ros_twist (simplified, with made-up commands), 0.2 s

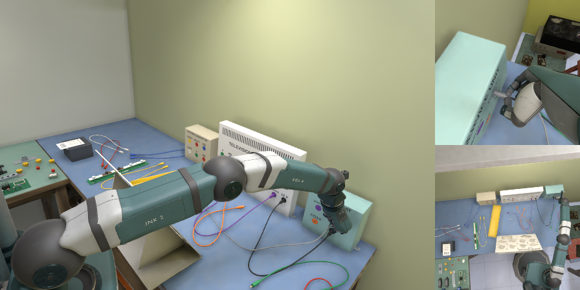R 838 58 100, 29 61 -74, 24 -79 -56, 0, tips 15 38 105, 19 53 107, 7 45 63. Base. Camera 157 -439 720, 39 81 -43, 91 -41 5

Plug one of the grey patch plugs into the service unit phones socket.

twist: {linear: {x: -0.031, y: -0.015, z: -0.009}, angular: {x: -0.02, y: -0.01, z: -0.02}}
gripper: {position: 0.000}
thumb: {thumb_x: -0.004, thumb_y: -0.100, thumb_z: 0.041}
index: {index_x: -0.020, index_y: 0.115, index_z: 0.046}
middle: {middle_x: 0.000, middle_y: -0.005, middle_z: 0.026}
cmd_vel: {linear: {x: 0.004, y: 0.000}, angular: {z: 0.01}}
